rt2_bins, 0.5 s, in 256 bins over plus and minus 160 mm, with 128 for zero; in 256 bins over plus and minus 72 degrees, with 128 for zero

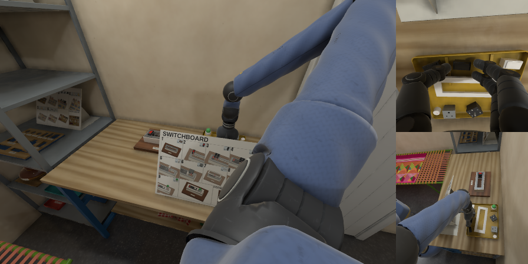R 307 -688 53, 1 0 -100, 98 21 1, 48, tips 0 -36 177, 15 34 178, -15 34 178. Head -58 36. Camera 98 -83 649, 43 -68 -59, -84 -54 0

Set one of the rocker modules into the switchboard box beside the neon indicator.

0 128 129 123 128 128 128 167 128 128 128 128 128 128 128 128 128 128 128
